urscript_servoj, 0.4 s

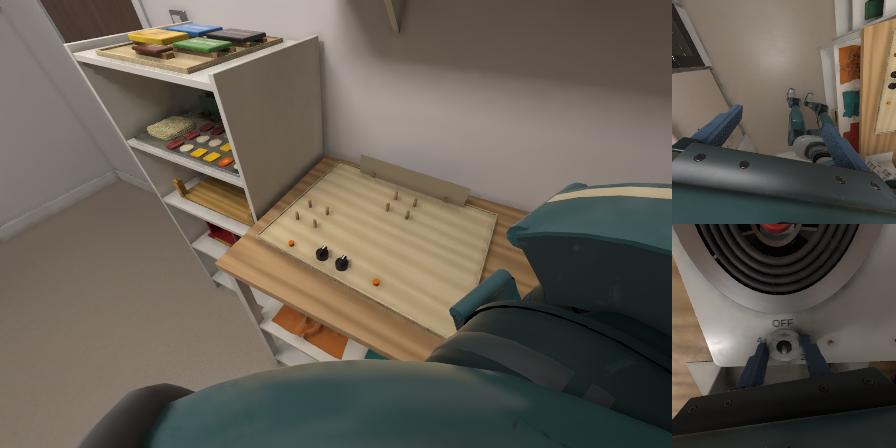R joints 91 129 -123 39 -64 69 -42, -170 -761 89, 1 0 -100, -79 -61 -1, 45. L joints -4 133 35 104 140 -101 34, 328 296 493, 0 0 -100, 0 -100 0, 110. Torso joints 495. Base. Head -34 46. Camera 96 -45 564, 58 -39 -72, -56 -83 0
servoj([1.5941, 2.2557, -2.1542, 0.6886, -1.1148, 1.2123, -0.7297]) # right
rq_move(151) # right
servoj([-0.0631, 2.3180, 0.6098, 1.8093, 2.4349, -1.7685, 0.5977]) # left
rq_move(0) # left
set_torso([0.495])
set_base([0.000, 0.000, 0.0000])
set_head([-0.5989, 0.7968])

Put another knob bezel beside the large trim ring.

servoj([1.5948, 2.2566, -2.1551, 0.6907, -1.1154, 1.2106, -0.7285]) # right
rq_move(116) # right
